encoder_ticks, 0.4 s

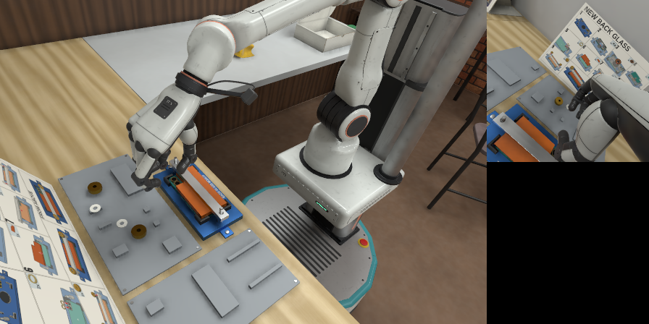R joints 14 -3 115 14 41 -51, 595 -53 94, 1 0 -100, 98 18 1, 29, tips 22 30 159, 24 98 157, 9 62 105, -14 57 94, -30 55 84. Torso joints 323. Base. Camera 837 396 616, -53 -52 -67, -77 63 12
2202,2011,3356,2209,2517,1473,29,22,30,159,24,98,157,9,62,105,-14,57,94,-30,55,84,323,0,0,2048

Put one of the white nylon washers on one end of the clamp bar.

2215,2060,3310,2263,2535,1376,14,24,42,154,24,91,157,9,62,106,-14,57,94,-30,55,85,323,0,0,2048
